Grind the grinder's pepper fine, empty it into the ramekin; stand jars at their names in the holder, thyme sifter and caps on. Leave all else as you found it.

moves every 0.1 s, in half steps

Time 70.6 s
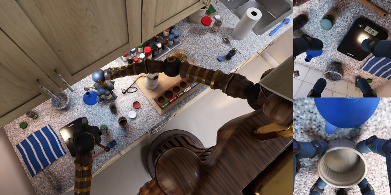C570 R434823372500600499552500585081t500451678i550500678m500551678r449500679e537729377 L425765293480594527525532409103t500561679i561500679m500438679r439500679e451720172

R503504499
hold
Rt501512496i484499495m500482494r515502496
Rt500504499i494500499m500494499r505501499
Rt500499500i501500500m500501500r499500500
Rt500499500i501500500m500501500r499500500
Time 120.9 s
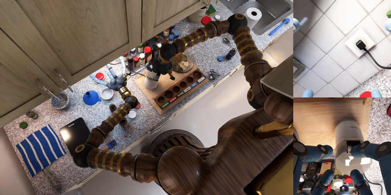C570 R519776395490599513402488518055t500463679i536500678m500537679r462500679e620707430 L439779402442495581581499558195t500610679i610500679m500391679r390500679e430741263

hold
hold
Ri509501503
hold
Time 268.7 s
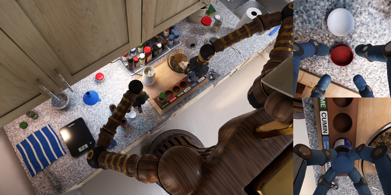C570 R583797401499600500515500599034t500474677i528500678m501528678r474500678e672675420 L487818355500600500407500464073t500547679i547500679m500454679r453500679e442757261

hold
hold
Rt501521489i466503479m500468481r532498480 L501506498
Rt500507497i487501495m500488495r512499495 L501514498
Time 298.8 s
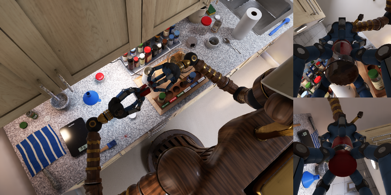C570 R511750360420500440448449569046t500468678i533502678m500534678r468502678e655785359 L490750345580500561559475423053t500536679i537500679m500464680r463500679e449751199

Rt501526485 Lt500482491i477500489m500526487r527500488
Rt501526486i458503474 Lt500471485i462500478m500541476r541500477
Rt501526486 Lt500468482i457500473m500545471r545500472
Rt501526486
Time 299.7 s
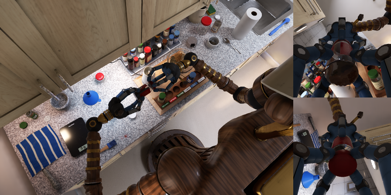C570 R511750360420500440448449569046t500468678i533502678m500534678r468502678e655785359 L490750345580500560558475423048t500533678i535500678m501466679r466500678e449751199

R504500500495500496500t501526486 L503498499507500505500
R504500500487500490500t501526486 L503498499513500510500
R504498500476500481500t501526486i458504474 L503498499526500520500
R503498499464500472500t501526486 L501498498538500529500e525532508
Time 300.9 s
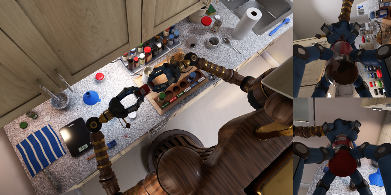C570 R510750360420500440456568559046t500468678i534502678m500534678r468502678e664775373 L490750345580500560531586459048t500534678i535500678m501466679r466500678e469773207

R504498500447500460500t502526486 L503498499553500540500e529528523
R504498500456500466500t502526486 L503498499544500534500
R503500497467500475500t502526486m500458475 L501498498533500525500
R503500497478500484500t502526486i457509473m497458475r542495471 L501500498523500518500
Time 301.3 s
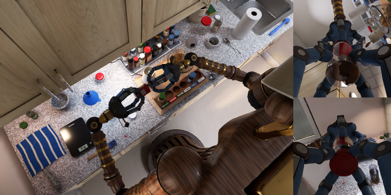C570 R511750360420500440474590536045t500468678i536496679m508533677r471507677e667770379 L490750345579500561511598486048t500534678i533496677m495466678r464504679e476778211

R503498497489498491500t502526485i455512472m492459475r541492471
Rt502526486i454514472m490459476r540490472
Rt502526486i454515472m489459476r540489472 L499498497503502503500
Rt502526486m488459476r540488472
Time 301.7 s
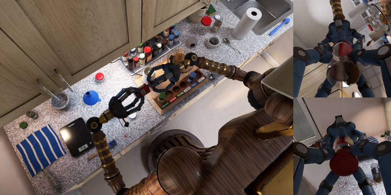C570 R511750360420500441475591534045t500468678i537497679m508533677r471507677e667770379 L490750345580500561509599488048t500534678i532495677m493466678r464506679e476779211

Rt503526485i454516471
Rt503526485m488459475r540487471
Rt503526485i454516471m488459475 Li462505476r547494471
Rt503526485m487459475r540486471
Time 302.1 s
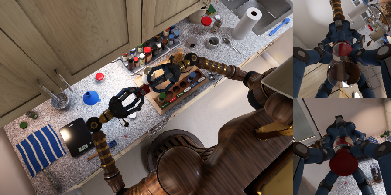C570 R510750360419500441475591534045t500468678i536499679m507533677r471506677e667770379 L490750345580500561509599488047t500534678i531494677m492467678r463507679e476779211

Rt503526485
Rt503526485
R503500497498498499500t503526485i454515470m488459475r541486471 L501498498502500501500
R503500497501498503500t503526485i454516470m488459475 L501498498498500499500
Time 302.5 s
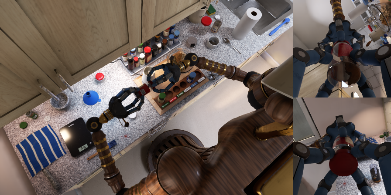C570 R510750360419500441474590536045t500468678i536500678m504533677r470504677e667770379 L490750345579500561511598486047t500533678i531494677m491467678r463507679e476779211

R505500498505496504500t503526485m488459475r541486471 L501498498495502496500
R503500497507496505500t503526485i453514468m489460476 L501498498493502495500
R503500499507496505500t503526485i453512468 L498498499493500495500
R503500497505498504500t503526485i455510470m495460476 L498498499495500496500
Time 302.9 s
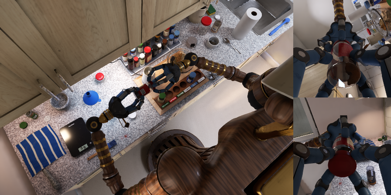C570 R510750360420500441469585542046t500468678i532505677m496534678r466499678e666771377 L490750345580501560515596479047t500533678i531494677m491466678r463507679e474778211

R503500497501498503500t503526485i457509472m498459475r544492470 L500498500499500497500
Rt503526485i459508473r545494470 Li463504476m505543473r547495471
Rt503526485i458507472m501459475 Lt500478488i473504484m505533481r537495480
Rt503526485m501460476r545495470 Lt500497496i496504496m504509494r513496493
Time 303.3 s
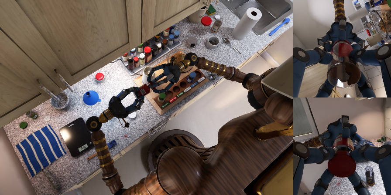C570 R510750360419500441468585543046t500468678i532505677m495534677r466499678e666772377 L491750345580501560516596477048t500534678i531494676m491466678r462507679e474777211

R503500497498498499500t503526485i458506472 Lt500513500i515504502m505489500r492496499
Rt503526485i458506473m502460476r545496470 L499498497t500516501i518504503m505484501r489496500
R505498498t503526485i458503471m504459476r545497470 Lt500515502i518505503m506483502r486495501
Rt503526485i460499473m510459476r547501470 Lt500506501i509504501m505491501r492496501
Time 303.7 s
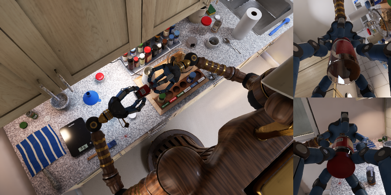C570 R511750360420500440468585542045t500469677i528509676m489534677r463495679e666772377 L490750345580500560516596479080t500550679i549498679m497451679r452503679e474777211

Rt502526486i461497474m512460477r547503470 Lt500500501i502502500m504498500r498497500
Rt502526486i461497474m513460477r547504470 Lt500498500i498501500
Rt502526485i462496475m513460477r547504469 L503498499
Rt502526485i463496476r547504469 Lm500501500
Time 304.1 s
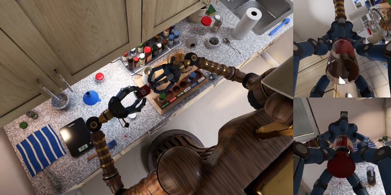C570 R511750360420500440468585542045t500469677i529507677m492534678r464498679e666771377 L490750345580500560516596479079t500549679i549500679m500450679r451500679e474778211

Rt502526486i464497477m512459476
Rt502526485i463497476r547503469
Rt502526486i461498475r546503470
Rt502526485
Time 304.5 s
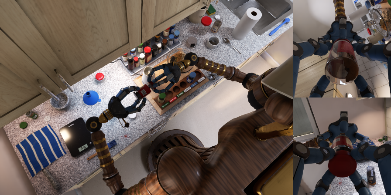C570 R511750360420500440468585542046t500469677i533503678m498534678r467502677e666771377 L490750345580500560516596479078t500549679i549500679m500451679r451500679e474778211

R501498498t502526485
Rt502526486 L501500498
R501498498t502526486
Rt502526486m503458475
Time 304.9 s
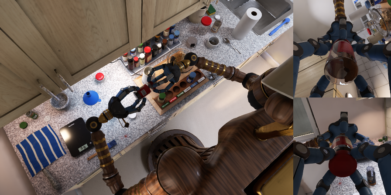C570 R511750360420500440468585542046t500469677i533502678m500534678r467502677e666771377 L490750345580500560516596479078t500549679i549500679m500451679r451500679e474778211

Rt502526485i458502473
Rt502526485r543499471
Rt502526485
Rt502526485
Rt502526485
Rt502526485 L500498496
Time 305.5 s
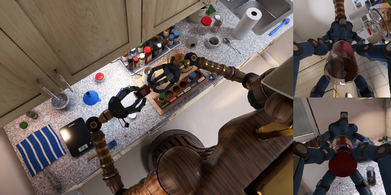C570 R511750360420500440468585542046t500469677i533502678m500534678r467502677e666771377 L490750345580500560516596479078t500549679i549500679m500451679r451500679e474778211

R506498502t502526486 L495498491e493494495
R511500505t502526486r543499472 L487498486e492492492
R519500510504498500500t502526486 L476500479e493492491
R527502514512496498500t502526486 L468500473e492490488
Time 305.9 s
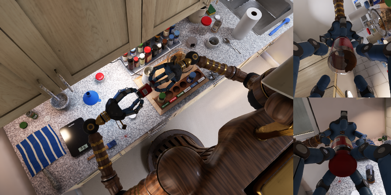C570 R513750362421502439468584544046t500469678i533502678m500534678r467502677e668771377 L486750342580500560516596479078t500549679i549500679m500451679r451500679e474776209

R534504517523494497500t502526486 L463502469499500502500
R538506518534492497500t502526486m503458474 L465510470495500507500t500499500i498500500m500501500r501500500
R539510516545488497500t502526486e521442557 L474520478490500513500t500495499i493500498m500506499r506500499
R538510514552484496500t502526486 L486530487485500520500t500499500i498500500m500501500r501500500
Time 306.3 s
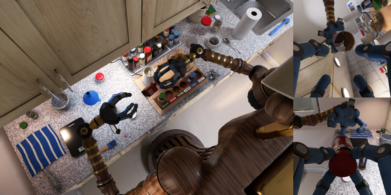C570 R521753366425521437466570563046t500468678i533502678m500534678r467502677e673762385 L479754337579509560509596474072t500546678i545500678m500454678r454500678e471773205

R532508511554482495500t502526486 L496542494481500524500i501500500
R528508510554480495500t502526486 L501548498479500530500r499500501
R524506506553478494500t502526486 L504550500478500532500e451454488
R520504504551476493500t502526486 L505550498478500532500
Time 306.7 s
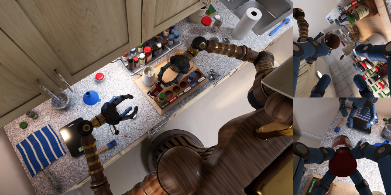C570 R527756368436549441457542580046t500468678i533502678m500534678r467502677e674746399 L479766337575535557489591459075t500547679i547500679m500453678r453500679e462765201

R518504503549474493500t502526486 L503552499478500532500
R516504503549472493500t502526486 L504550500476500531500
R516502503549468493500t502526486 L506550501476500531500
R516502503547464492500t502526486e452410562 L506550501478500532500
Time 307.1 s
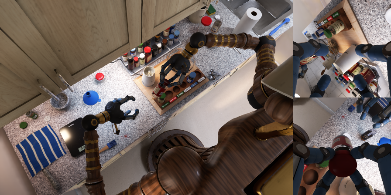C570 R531758369450570449443517580046t500468678i533502678m500534678r467502677e668728413 L479777337566557549472579446075t500547679i547500679m500453678r453500679e453756201

R514502502548462490500t502526486 L506552501478500532500
R514504502546460489500t502526486 L506552501478500532500
R517504501544458488500t502526486r542500473 L504552500477500534500
R521504502543458486500t502526486 L506552501475500533500e447462549
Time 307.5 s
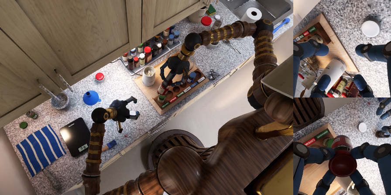C570 R535760371472590468419496558046t500469678i533502678m500534678r467502677e655709425 L479791337547581536453557433075t500547679i547500679m500453678r453500679e443749207

R522508505541458485500t502526486 L506550502476500531500
R522512505540456482500t502526486i457502472e418420528 L507550503478500532500
R523516503536456481500t502525486e413422521 L508552501478500532500
R521522502532462481500t502525486e422444515 L508554501478500532500
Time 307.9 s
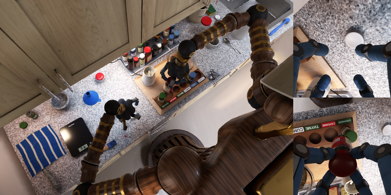C570 R540764373492599489404495528046t500468678i533502678m500534678r467502677e639692431 L479803337527594520442533425075t500547679i547500679m500453678r453500679e434743220

R519536502524472484500t502525486e436474507 L506554501478500532500e474488587
R515548500516480487500t502525486r542499473 L508552501479500530500e479496591
R511554500509490493500t502525486 L510548502479500528500e486504590
R506546502t502525486 L506534502484500523500e493500577
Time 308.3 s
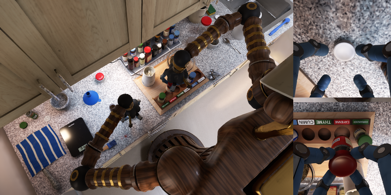C570 R542774374500600500401500515046t500468678i533502678m500534678r467502677e628690432 L479815337506600505438508422075t500547679i547500679m500453678r453500679e430742238

R503536497500498500500t502525486m504457473 L506526501487500516500e498502556
R503520497t502525486 L504514500492500509500e500502535
R502508496t502525486
Rt502525486m504458474
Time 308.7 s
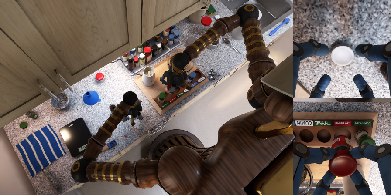C570 R543779374500600499401500514046t500468678i533502678m500534678r467502677e628693432 L480818337500600500438500422075t500547679i547500679m500453678r453500679e430742246

Rt502525486
Rt502525486
Rt502525486m504457473
R503498499t502525486
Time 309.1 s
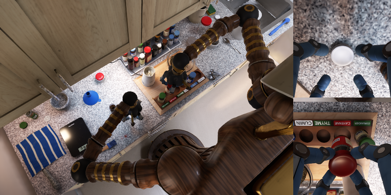C570 R543779374500600499401500514046t500468678i533502678m500534678r467502677e628693432 L480817337500600500438500422075t500547679i547500679m500453678r453500679e430742246

Rt502525486
Rt502525486m504458474
Rt502525486
Rt502525486r542500474
Rt502525486m504457473
Rt502525486
Rt502525486m504458474
Rt502525486
Rt502525486
Rt502525486
Rt502525486m504457473r541499474
Rt502525486
Rt502525486
Rt502525486i457502471
Rt502525486
Rt502525486
Rt502525486
Rt502525486
Rt502525486
Rt502525486
R501500498t502525486
R502506496t502525486
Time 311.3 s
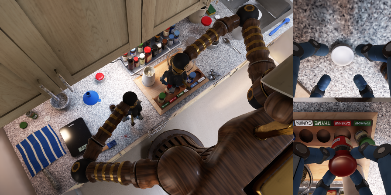C570 R543779374500600499401500514046t500468678i533502678m500534678r467502677e628693432 L480817337500600500438500422075t500547679i547500679m500453678r453500679e430742246

R504514495t502525486
R506522492498500499500t502525486
R506530492t502525486
R503530493498500499500t502525486
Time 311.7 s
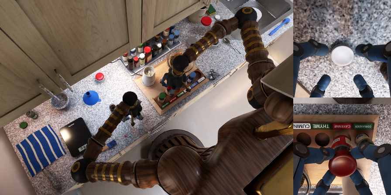C570 R543785372501600498401501514046t500468678i533502678m500534678r467502677e628697431 L480817337500600500438500422075t500547679i547500679m500453678r453500679e430742246

R502526494t502525486r541500475
R503524497t502525486
R503522499t502525486
R503520499t502525487
